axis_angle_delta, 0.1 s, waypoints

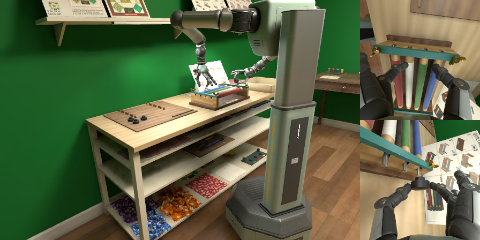R 669 -139 122, 17 85 -49, 64 28 71, 35, tips 0 -26 144, 23 78 145, 0 27 146, -23 78 145. L 461 274 163, -4 -4 -100, 90 43 -5, 50, tips 0 35 145, 23 -102 129, 0 -33 147, -23 -101 131. Base. Camera -1069 953 503, 90 -29 -34, -32 -95 -5

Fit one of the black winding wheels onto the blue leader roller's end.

right position: 0.1 0.0 -0.2; rotation: 0.68 -0.02 -0.74 0.5; gripper: 2.0; thumb: 0.0 1.8 -0.6; index: 0.0 0.0 0.0; middle: 0.0 -2.9 -1.1; ring: 0.0 0.0 0.0
left position: 0.0 0.5 -0.7; rotation: 0.90 -0.12 -0.42 1.2; gripper: 5.1; thumb: 0.0 0.0 0.0; index: 0.0 0.0 0.0; middle: 0.0 0.0 0.0; ring: 0.0 -0.2 -0.2
base: 0.0 0.0 0.0
